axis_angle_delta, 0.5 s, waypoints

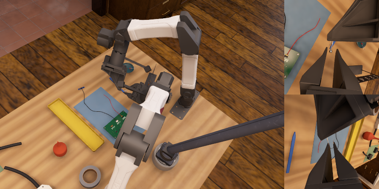R 311 -104 95, -19 59 -78, -32 72 62, 9. L 282 -114 88, 62 -20 -76, 18 -91 38, 19. Camera 19 404 907, 20 -54 -82, -82 -55 17

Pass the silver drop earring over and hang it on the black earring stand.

right position: 0.0 0.0 0.0; rotation: -0.03 -1.00 0.06 0.1; gripper: 0.4
left position: 0.0 0.0 -0.2; rotation: 0.41 0.40 -0.82 0.2; gripper: 1.1
